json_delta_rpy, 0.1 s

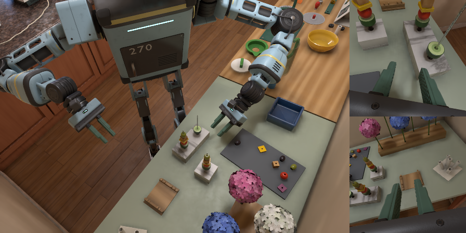R 449 -242 291, 67 47 -58, 57 -82 0, 24. L 420 166 87, 19 -74 -65, -98 -18 -8, 41. Base. Camera 941 -108 972, -59 11 -80, 28 96 -7

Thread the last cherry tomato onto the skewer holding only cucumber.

{"left": {"position": {"x": 17.9, "y": 15.6, "z": -2.0}, "rotation": {"roll": -0.5, "pitch": -0.9, "yaw": 3.7}, "grip": 0.36}}
